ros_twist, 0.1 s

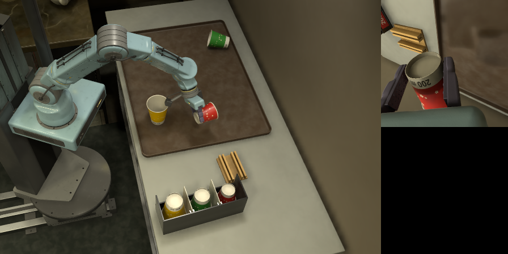R 620 117 953, 37 -31 -88, -61 63 -48, 51. Base. Camera 831 -904 2335, -12 56 -82, 96 29 5

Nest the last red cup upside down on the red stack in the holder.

twist: {linear: {x: 0.114, y: -0.168, z: 0.064}, angular: {x: -1.21, y: 0.04, z: 0.80}}
gripper: {position: 0.051}
cmd_vel: {linear: {x: 0.000, y: 0.000}, angular: {z: 0.00}}
